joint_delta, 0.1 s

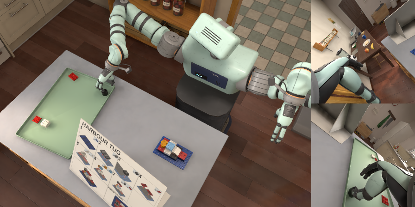R joints 118 124 -96 138 97 -84 91, 418 -401 98, 0 0 -100, 92 -40 0, 40, tips 13 13 104, 18 65 105, 3 65 105. L joints 151 105 -76 119 159 -141 114, 369 329 336, 0 0 -100, -97 -26 0, 81, tips 13 10 103, 18 -89 104, 3 -90 105. Torso joints 144. Base. Camera 945 186 1199, -44 -26 -86, -51 86 0

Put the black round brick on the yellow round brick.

R489537459489448548457501t500500500i500500500m500500500 L499500500500498501499500t500500500 B500500500
